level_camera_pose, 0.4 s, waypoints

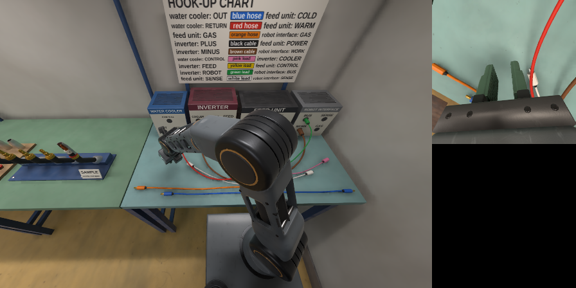R -201 540 380, -28 92 29, 71 0 70, 24. Base. Camera 628, 0 76 65, 100 0 0
R450635345472592529571500570024 B500500500

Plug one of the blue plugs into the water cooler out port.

R450638320463592514535500594024
